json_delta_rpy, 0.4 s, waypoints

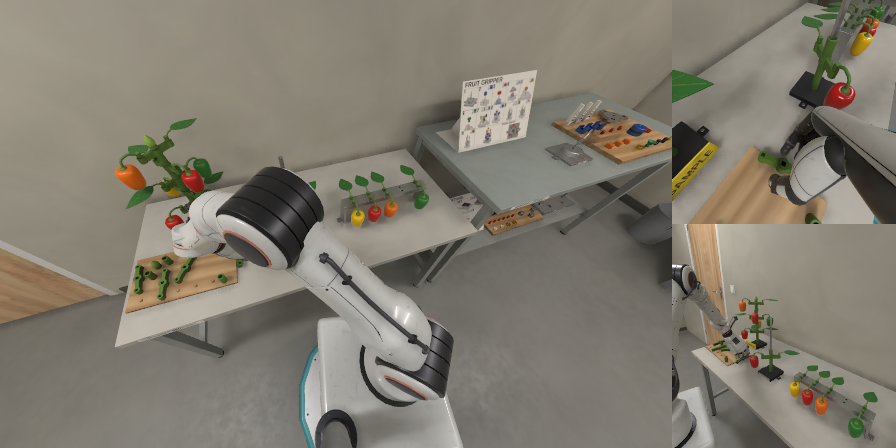R 492 503 66, 22 49 -84, 42 -83 -37, 23, tips 21 35 176, 21 98 178, 9 61 105, -14 57 94, -30 55 84. Base. Camera 15 152 801, 60 -6 -80, -9 -100 0

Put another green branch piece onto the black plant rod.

{"arm": {"position": {"x": -4.7, "y": -9.0, "z": -22.2}, "rotation": {"roll": -1.8, "pitch": -0.7, "yaw": -2.2}, "grip": 0.15, "thumb": {"thumb_x": 0.0, "thumb_y": 3.0, "thumb_z": -0.5}, "index": {"index_x": 0.5, "index_y": -3.0, "index_z": -0.5}, "middle": {"middle_x": 0.0, "middle_y": 0.5, "middle_z": -0.2}, "ring": {"ring_x": 0.0, "ring_y": 0.0, "ring_z": -1.0}, "little": {"little_x": 0.4, "little_y": 0.0, "little_z": 0.1}}, "base": {"forward": 0.0, "left": -0.2, "turn_left": 0.0}}
